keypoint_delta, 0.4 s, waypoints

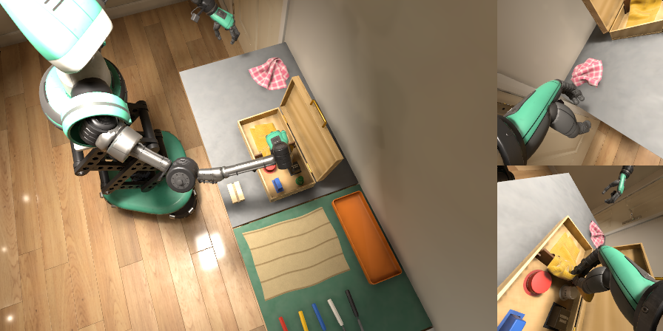R 116 1120 527, 27 95 13, -36 -3 93, 0, tips 15 37 125, 25 48 125, 6 49 126, -10 43 56, -22 42 51. L -94 1095 1048, 1 100 0, -96 1 27, 44, tips 15 -17 124, 24 -76 125, 6 -76 125, -10 -41 65, -21 -39 60. Base. Camera 1230, 0 93 38, 100 0 0

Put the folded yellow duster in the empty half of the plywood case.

R493518570464503540464494539t505537481i492483491m499483489r499500500l501499501 L576543456499500471502500527t500500500i500500500m500500500r500500500l501500500 B500500500
